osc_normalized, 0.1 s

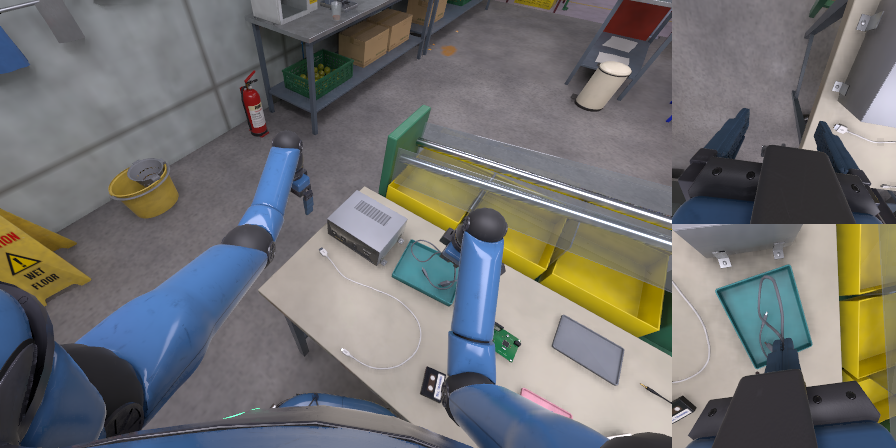R 540 -236 927, 27 0 -96, 83 -51 23, 3. L 690 218 905, 0 0 -100, -51 -86 0, 94. Base. Camera 103 10 1606, 59 8 -80, 14 -99 0

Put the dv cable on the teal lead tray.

[0.022, -0.032, -0.073, -0.024, 0.047, 0.086, 1.00, 0.000, 0.000, 0.000, 0.000, 0.000, 0.000, -1.00, 0.000, 0.000, 0.000]
